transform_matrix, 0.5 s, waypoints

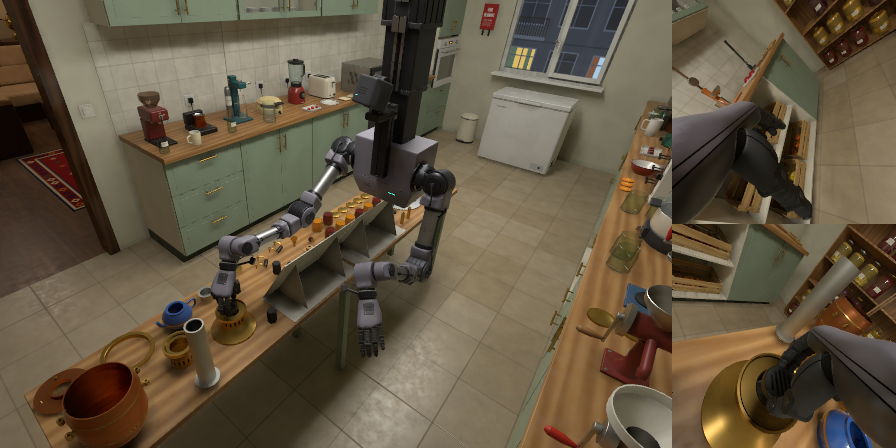R 729 -191 117, 2 2 -100, 86 51 2, 43, tips 15 17 124, 23 74 126, 5 74 126, -12 43 56, -28 40 51. L 539 286 137, 4 25 -97, -83 -53 -17, 96, tips 15 12 123, 26 -105 124, 5 -106 125, -16 -106 122, -40 -102 103. Base. Camera 1229 675 1117, -66 -51 -55, -63 77 4
right matrix: -0.512 0.859 0.017 0.729 0.859 0.512 0.016 -0.191 0.005 0.022 -1.000 0.117; gripper: 0.043; thumb: 0.015 0.017 0.124; index: 0.023 0.074 0.126; middle: 0.005 0.074 0.126; ring: -0.012 0.043 0.056; little: -0.028 0.040 0.051
left matrix: 0.558 -0.829 0.038 0.539 -0.808 -0.532 0.254 0.286 -0.190 -0.173 -0.966 0.137; gripper: 0.096; thumb: 0.015 0.012 0.123; index: 0.026 -0.105 0.124; middle: 0.005 -0.106 0.125; ring: -0.016 -0.106 0.122; little: -0.040 -0.102 0.103
base: 0.000 0.000 0.000

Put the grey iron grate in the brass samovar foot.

right matrix: -0.512 0.859 0.016 0.729 0.859 0.512 0.019 -0.191 0.008 0.024 -1.000 0.108; gripper: 0.028; thumb: 0.016 0.033 0.122; index: 0.022 0.066 0.125; middle: 0.005 0.066 0.123; ring: -0.012 0.042 0.056; little: -0.027 0.039 0.051
left matrix: 0.553 -0.832 0.040 0.539 -0.812 -0.528 0.247 0.286 -0.185 -0.169 -0.968 0.137
